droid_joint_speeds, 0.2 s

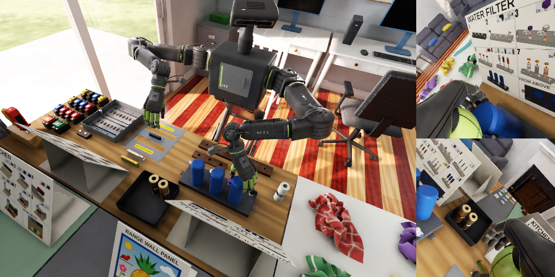R joints 103 66 -92 129 -108 71 -128, 431 -211 268, 0 -1 -100, 97 26 0, 52, tips 15 13 124, 21 80 126, 4 81 125, -12 81 122, -28 83 109. L joints 98 35 -108 106 64 -100 133, 494 208 167, 1 0 -100, -48 -88 0, 54, tips 14 -11 124, 21 -80 125, 4 -81 125, -13 -75 122, -28 -77 109. Torso joints 366. Base. Camera 964 271 891, -63 -28 -72, -46 89 5

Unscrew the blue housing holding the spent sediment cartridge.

[0.01, 0.00, 0.01, 0.00, 0.02, 0.01, 0.00, 0.46, 0.000, 0.000, 0.000, 0.000, 0.000, 0.000, 0.000, 0.000, 0.000, 0.000, 0.000, 0.000, 0.000, 0.000, 0.000, 0.34, -0.66, -0.54, -1.09, 1.50, -0.22, 1.58, 0.59, 0.005, -0.009, -0.001, 0.000, 0.000, 0.000, 0.000, 0.000, 0.000, 0.000, 0.000, 0.000, 0.000, 0.000, 0.000, -0.005, 0.000, 0.000, 0.00]
